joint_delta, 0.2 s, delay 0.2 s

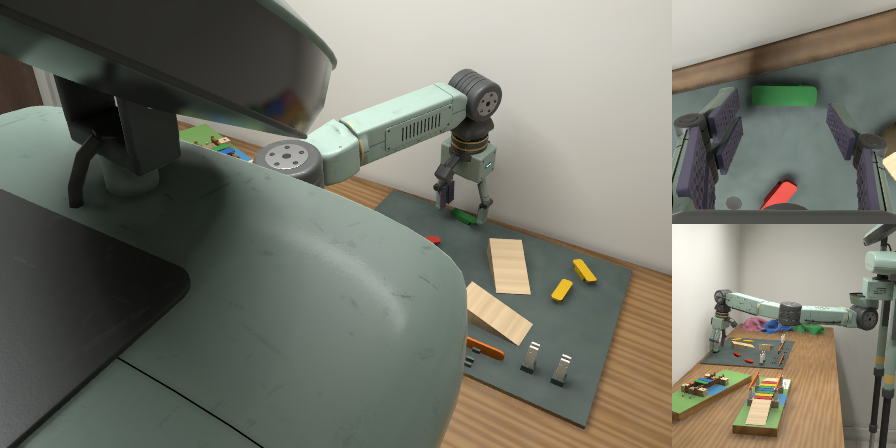R joints -32 95 85 61 91 88 165, 911 3 46, 14 -4 -99, -26 -97 0, 72. Torso joints 619. Base. Camera -30 -227 693, 71 38 -60, 49 -87 2

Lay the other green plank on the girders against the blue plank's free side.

R505492505492504492504491 B500500500
